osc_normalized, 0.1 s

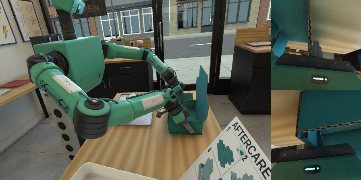R 698 -87 27, 55 6 -83, -11 99 0, 9. L 661 252 26, 57 6 -82, -11 99 -1, 0. Base. Camera 699 -761 525, -34 86 -38, 94 32 -11

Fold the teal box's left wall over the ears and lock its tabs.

[0.000, 0.000, 0.000, 0.000, 0.000, 0.000, 0.88, 0.004, -0.019, 0.019, 0.000, 0.000, 0.000, 1.00, 0.000, 0.000, 0.000]
